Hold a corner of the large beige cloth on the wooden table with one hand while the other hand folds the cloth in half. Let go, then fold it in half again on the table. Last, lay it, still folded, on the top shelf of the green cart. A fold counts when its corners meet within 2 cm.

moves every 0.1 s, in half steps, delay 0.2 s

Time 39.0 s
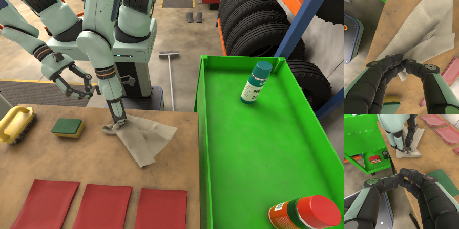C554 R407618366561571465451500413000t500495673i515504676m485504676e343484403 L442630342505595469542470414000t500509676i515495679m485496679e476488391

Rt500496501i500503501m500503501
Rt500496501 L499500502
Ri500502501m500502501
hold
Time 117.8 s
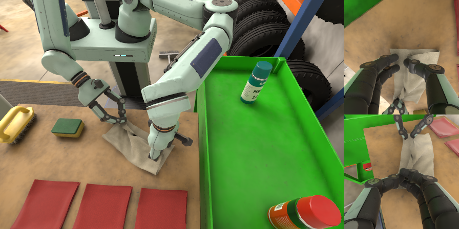C554 R442630343562570465451499413000t500497673i515504677m485503676e407504411 L483631314490599512455506411009t500516676i515484678m485484678e529560385

Lt500502501
hold
Lt500503501
hold
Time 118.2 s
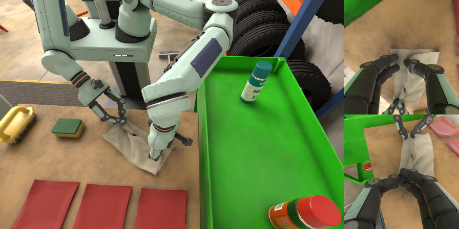C554 R442630343562570465451499413000t500497673i515504677m485503676e407504411 L483631314490599511455506411009t500516676i515484678m485484678e529560385

Lt500503502
Lt500503502
hold
L500506500
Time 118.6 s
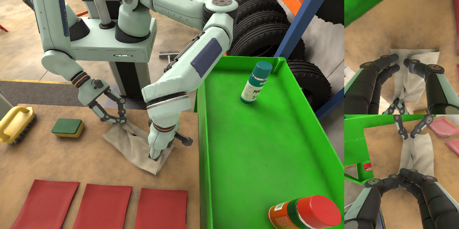C554 R442630343562570465451499413000t500497673i515504677m485503676e407504411 L483631314490599511455506411010t500516676i515484678m485484678e529560385

Lt500504501
hold
hold
Lt500504502
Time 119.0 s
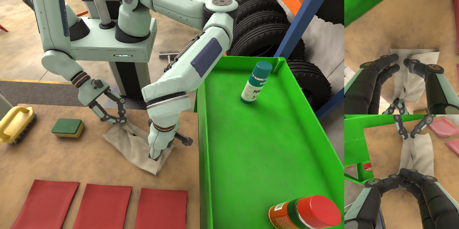C554 R442630343562570465451499413000t500497673i515504677m485503676e407504411 L483631314490599511455506411010t500516676i515484678m485484678e529559385

L500506500500500500500
L500506500497500503500t500505502
L502504501494500504500
L502504501
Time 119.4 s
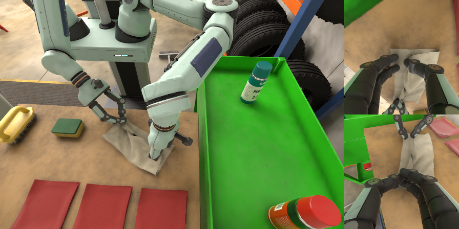C554 R442630343562570465451499413000t500497673i515504677m485503676e407504411 L483631314490599511455505411010t500517676i515484678m485484678e529560385

hold
hold
Lt500503501
Lt500505501i500498500m500498500
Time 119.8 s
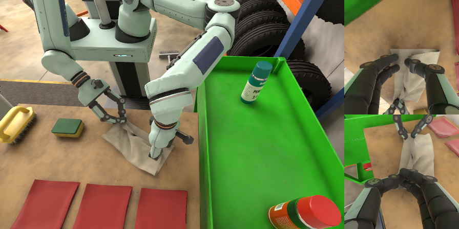C554 R442630343562570465451499413000t500497673i515504677m485503676e407504411 L483631314488599508455502411012t500518677i515484678m485484678e531560387

L499506497t500509501i500495500m500494500
L499506497500502500500t500513500i500491500m500491500
L497506497500504500500t500517500i500489500m500489500
L498506495500506500500t500518500i500490500m500490500
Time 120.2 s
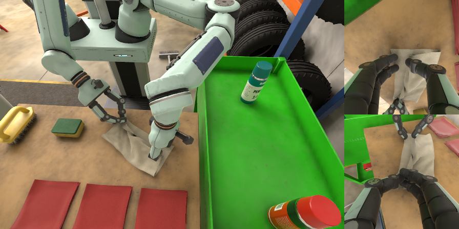C554 R442630343562570465451499413000t500497673i515504677m485503676e407504411 L483631314488599508455502411016t500521677i515482678m485482678e531560387

L496504494501506498500t500514500i500493500
L496504494503504499500t500509500i500496500
L496504494502504501500t500504500
L498504495500504500500t500501501
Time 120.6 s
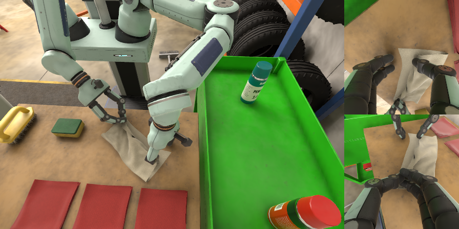C554 R442630343562570465451499413000t500497673i515504677m485503676e407504411 L482631313489599508451502413047t500540676i515470678m485470678e530561386

L498504495t500498501
L496504494501502498500t500497501
L496504494t500496501
L497504497502502501500t500497501
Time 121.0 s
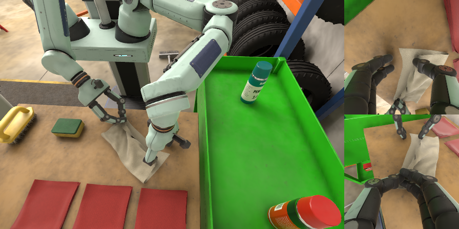C554 R442630343562570465451499413000t500497673i515504677m485503676e407504411 L481631312489599508450502414047t500539676i515469678m485469678e529561385

Lt500497500
L500506500501502498500
Lt500498500e497510497
Lt500498500
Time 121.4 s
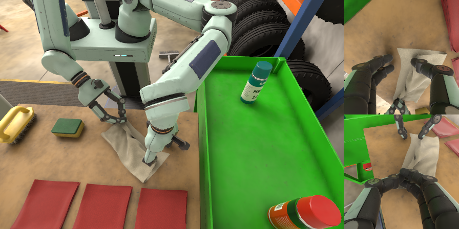C554 R442630343562570465451499413000t500497673i515504677m485503676e407504411 L481631311489599509449502414043t500535677i515469678m485469678e528561384

Lt500498500
hold
L500504500
hold
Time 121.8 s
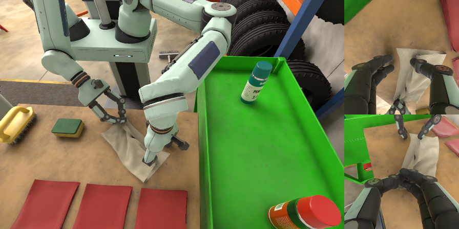C554 R442630343562570465451499413000t500497673i515504677m485503676e407504411 L481631311489599508448502415041t500533677i515469678m485469678e528562384

hold
hold
hold
hold
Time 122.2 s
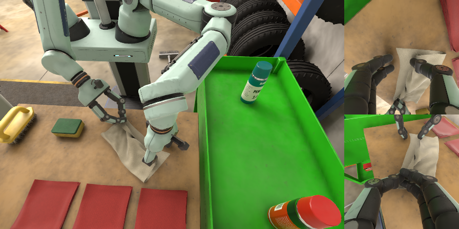C554 R442630343562570465451499413000t500497673i515504677m485503676e407504411 L481631311489599508448502415041t500532677i515469678m485469678e528562384

hold
hold
hold
hold
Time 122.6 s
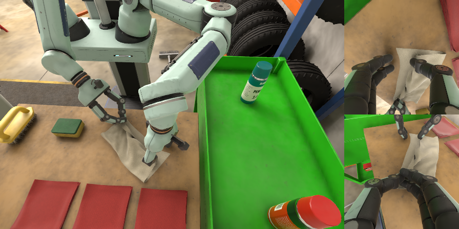C554 R442630343562570465451499413000t500497673i515504677m485503676e407504411 L481631311489599508448502415041t500532677i515469678m485469678e528562384

hold
hold
hold
hold
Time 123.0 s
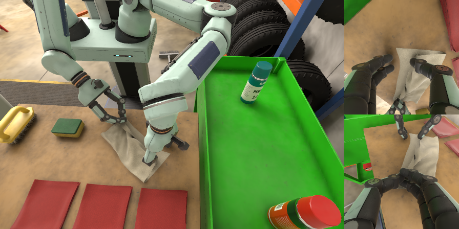C554 R442630343562570465451499413000t500497673i515504677m485503676e407504411 L481631311489599508448502415041t500532677i515469678m485469678e528562384

hold
hold
hold
hold
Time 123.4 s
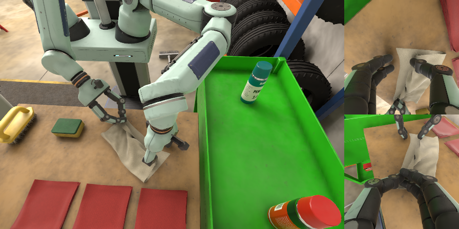C554 R442630343562570465451499413000t500497673i515504677m485503676e407504411 L481631311489599508448502415041t500532677i515469678m485469678e528562384

hold
hold
hold
hold
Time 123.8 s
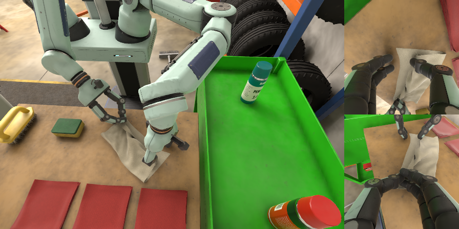C554 R442630343562570465451499413000t500497673i515504677m485503676e407504411 L481631311489599508448502415041t500532677i515469678m485469678e528562384

hold
hold
hold
hold
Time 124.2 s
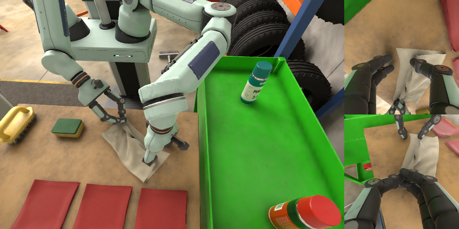C554 R442630343562570465451499413000t500497673i515504677m485503676e407504411 L481631311489599508448502415041t500532677i515469678m485469678e528562384

hold
hold
hold
L502504501505498498500t500496500i500503500m500503500
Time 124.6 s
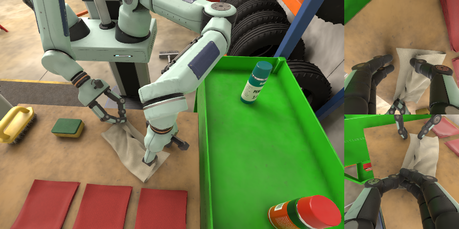C554 R442630343562570465451499413000t500497673i515504677m485503676e407504411 L481631311489599508448502415041t500532677i515469678m485469678e528562384

L501502503511496496500t500493500i500507500m500507500
L505500504514492493500t500490500i500510500m500510500
L507500505515490491500t500490500i500511500m500511500
L508502508512488492500t500498499i500502499m500502499
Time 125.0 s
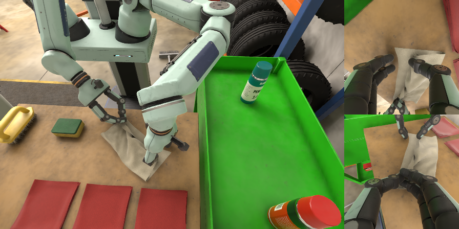C554 R442630343562570465451499413000t500497673i515504677m485503676e407504411 L481631311491599512450506414031t500527676i515473678m485474678e527561383

L509502510508486497500t500489496i500509497m500509497
Rm500482491 L512502512505484498500t500499500i500502500m500502500
L512502512505484498500t500499502i500502501m500502501
L510500513505484498500t500500501i500501500m500501500
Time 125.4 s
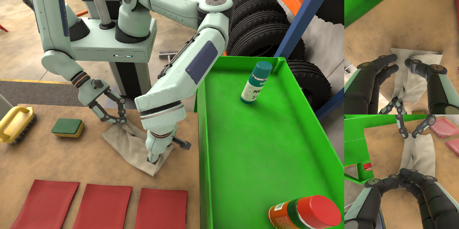C554 R442630343562570465451499413000t500497673i515504677m485503676e407504411 L483631313493598519458514410011t500517674i515482676m485483676e524557381

L512500514505482498500t500488496i500510497m500510497
L514502517505480498500t500481491i500515494m500515494e511498509
L514500517505482498500t500487495i500510497m500510497
L513500521504486500500t500511505i500493504m500492504
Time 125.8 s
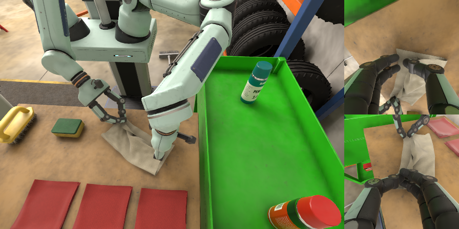C554 R442630343562570465451499413000t500497673i515504677m485503676e407504411 L485631316492597521471518406000t500511673i515488676m485489676e526555382

L512500523503490499500i500491504
L514500523500492500500m500492503
L512500523500492500500
L511502524502492501500t500502501
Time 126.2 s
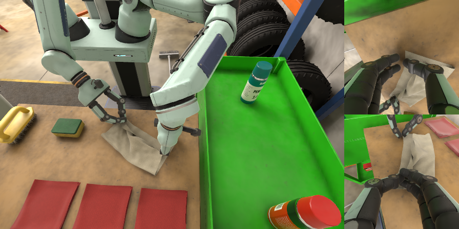C554 R442630343562570465451499413000t500497673i515504677m485503676e407504411 L488631321491597522480520404007t500515676i515486678m485485678e529554386

L510502522502492501500t500502501
L510502522500494500500
L508502521500494500500e517500520
L507502518502494501500e514504517
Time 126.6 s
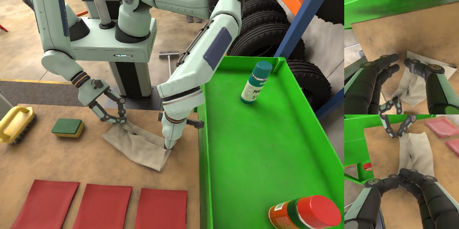C554 R442630343562570465451499413000t500497673i515504677m485503676e407504411 L490631325489597522485520403011t500517676i515484678m485484678e533551390

L508502517502496501500t500502500
L505502513500496500500
L504502511
L502502505
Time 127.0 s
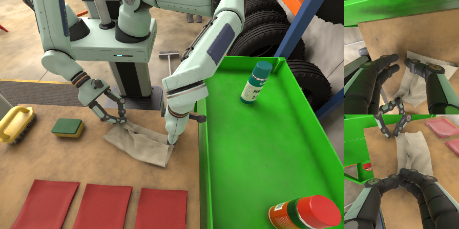C554 R442630343562570465451499413000t500497673i515504677m485503676e407504411 L491631330488597521489520403012t500518676i515484678m485484678e537551394

hold
L500502500
hold
Lt500500501
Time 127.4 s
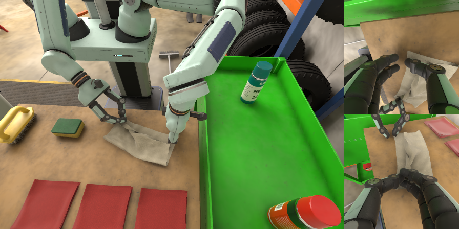C554 R442630343562570465451499413000t500497673i515504677m485503676e407504411 L492631331488597521490519402012t500519676i515484678m485484678e538551396

hold
hold
hold
hold
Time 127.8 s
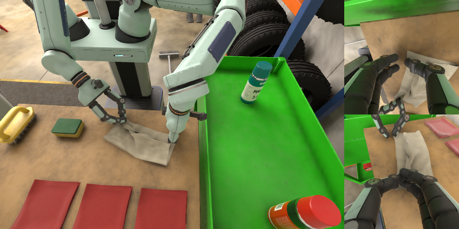C554 R442630343562570465451499413000t500497673i515504677m485503676e407504411 L492631331488597521490520402012t500518677i515484678m485484678e538550396

hold
hold
hold
L500498500
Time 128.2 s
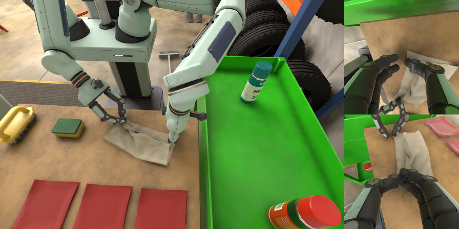C554 R442630343562570465451499413000t500497673i515504677m485503676e407504411 L492631331488597521490520402011t500518677i515484678m485484678e538550396

L501492498
L498482495497502501500t500501500
L494478489495506502500t500500499
L489484480488512503500
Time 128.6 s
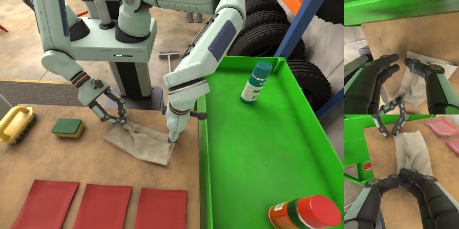C554 R442630343562570465451499413000t500497673i515504677m485503676e407504411 L492630331488597521490520402012t500518677i515484678m485484678e538550396

L486492472481516503500e506520502
L483498469479518504500
L483502469479518504500
L489506476483514504500
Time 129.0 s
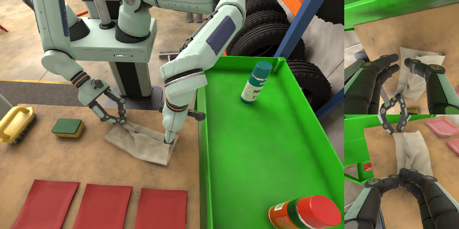C554 R442630343562570465451499413000t500497673i515504677m485503676e407504411 L489626326488599512481509402012t500518676i515484678m485484678e538550396

L492510483488510503500
L495514491
L499518497
L500518500
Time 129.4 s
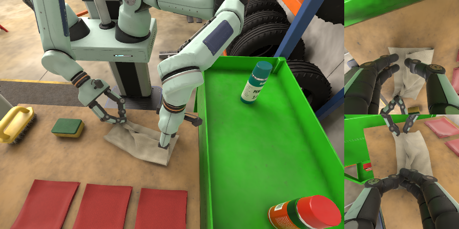C554 R442630343562570465451499413000t500497673i515504677m485503676e407504411 L487628321486599502471498404012t500518676i515484678m485484678e539556397

L500516500e503516503
L500512500e503516503
L500508500
hold
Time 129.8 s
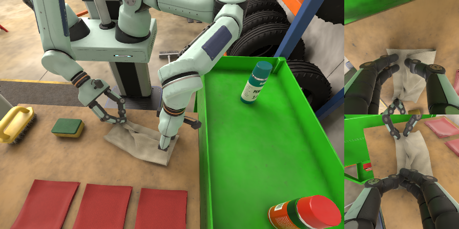C554 R442630343562570465451499413000t500497673i515504677m485503676e407504411 L487631321486599502471498404012t500518676i515484677m485484678e539558397

Li500499501
hold
Lt500500501i500498502
hold
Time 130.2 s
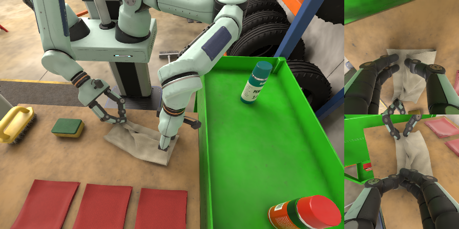C554 R442630343562570465451499413000t500497673i515504677m485503676e407504411 L487631321486599502471498404012t500518676i515484677m485484678e540559397

hold
Lt500499500
Li500497501
hold
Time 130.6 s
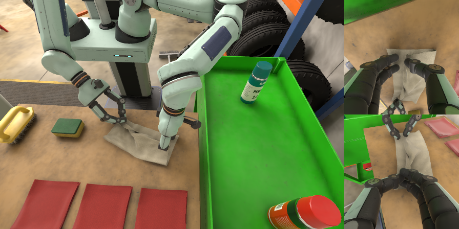C554 R442630343562570465451499413000t500497673i515504677m485503676e407504411 L487631321486599502471498404012t500518677i515484678m485484678e539559397

hold
Li500497502
hold
hold
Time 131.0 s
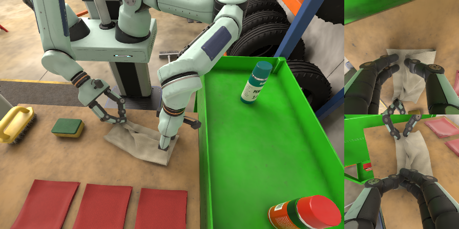C554 R442630343562570465451499413000t500497673i515504677m485503676e407504411 L487631321486599502471498404011t500518677i515484678m485484678e539559397

Lt500501500
L500508500500502500500t500503500i500494502m500497500
L501508498497502501500t500508500i500489502m500494500
L499508497497504501500t500512499i500484501m500491500
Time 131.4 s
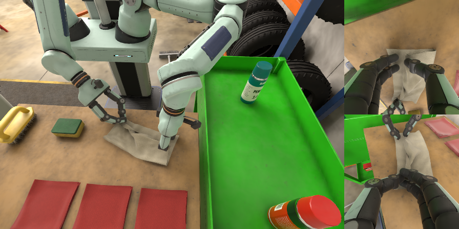C554 R442630343562570465451499413000t500497673i515504677m485503676e407504411 L487631321486599502471498404012t500518677i515484678m485483678e539559397

L499508497499506502500t500512500i500480501m500490500
L497508497502506501500t500508500i500478501m500491500
L498506495502504501500i500480502
L498506495502504501500t500501500i500483502
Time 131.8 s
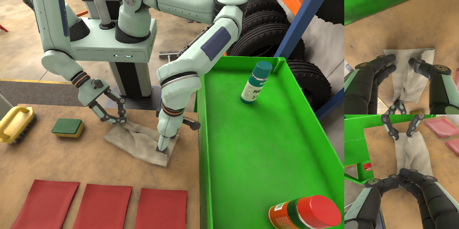C554 R442630343562570465451499413000t500497673i515504677m485503676e407504411 L487631320486599501468496405031t500529676i515477677m485475678e539560397

L497508497502504501500
L497508497502504501500m500501500
L498508495500504500500t500496499i500500501m500504499
L500508496500504500500t500493498i500506500m500506498
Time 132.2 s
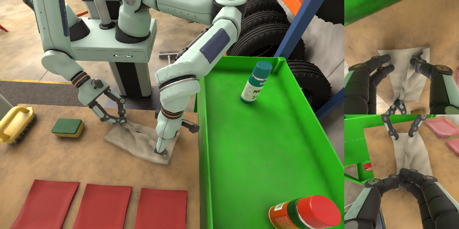C554 R442630343562570465451499413000t500497673i515504677m485503676e407504411 L486631319486599503465498406043t500532677i515463677m485469678e538560395

L499508497t500490497i500510499m500508498
Li500509500
L499506497t500497500m500503500
Lt500501501i500502501
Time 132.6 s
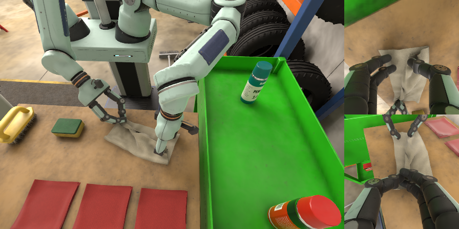C554 R442630343562570465451499413000t500497673i515504677m485503676e407504411 L486631319487599504463499407029t500524674i515468676m485476676e537559394

Lt500502502m500499501
Lt500502501
Lt500502501i500500501m500499501
hold
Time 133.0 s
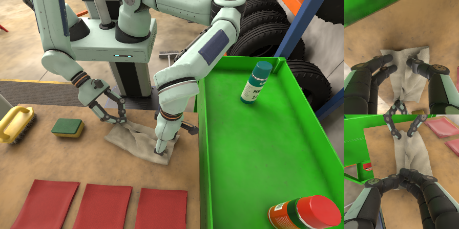C554 R442630343562570465451499413000t500497673i515504677m485503676e407504411 L486631318487599504463499407028t500524675i515470676m485477677e537559394

Lt500502501
Lm500499500
L498506499
hold
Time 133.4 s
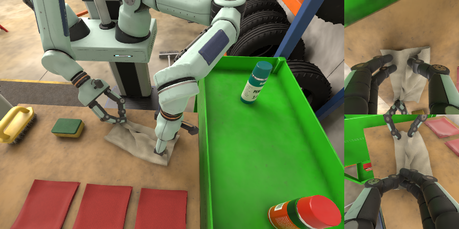C554 R442630343562570465451499413000t500497673i515504677m485503676e407504411 L486631318487599504463499407030t500526676i515469677m485476678e537559394

Li500500501
hold
hold
hold
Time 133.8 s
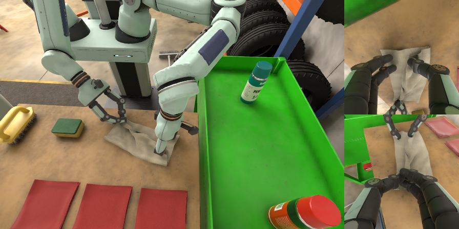C554 R442630343562570465451499413000t500497673i515504677m485503676e407504411 L486631318487599503463498407031t500526676i515469677m485476678e537559394

hold
hold
Lt500501500
hold
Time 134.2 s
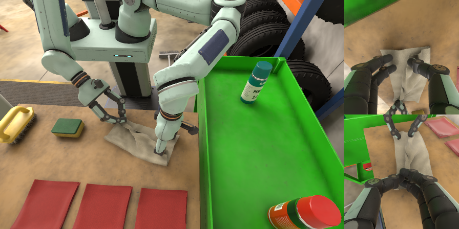C554 R442630343562570465451499413000t500497673i515504677m485503676e407504411 L486631318487599503463498407031t500526676i515469677m485476678e537559394

hold
hold
hold
hold
